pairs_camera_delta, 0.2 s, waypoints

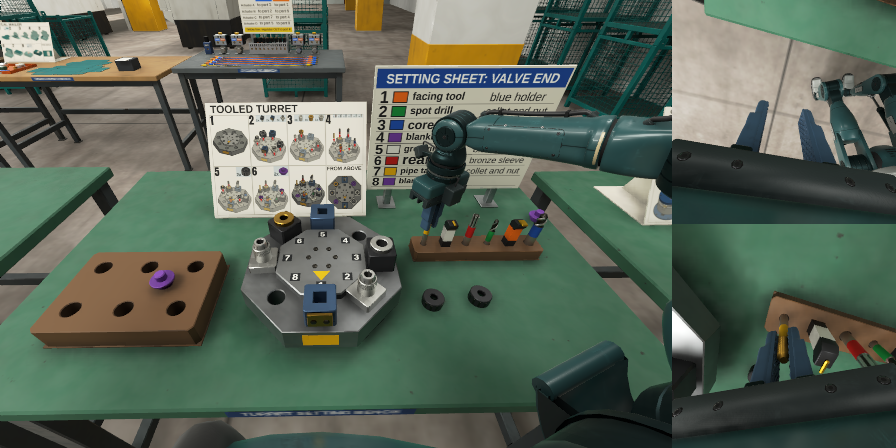R 207 -3 637, -1 76 65, 86 -33 40, 11. L -462 172 248, 0 77 64, 100 -1 2, 36. Base. Head -22 40. Camera 507, 0 -76 -64

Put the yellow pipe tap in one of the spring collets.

R: position x=-81 y=-33 z=-58 rotation rx=-0.7 ry=+0.1 rz=-0.1 grip=-11 | L: position x=+0 y=+1 z=+0 rotation rx=+0.0 ry=+0.2 rz=+0.2 | base forward=+0 left=+0 turn_left=+0.0
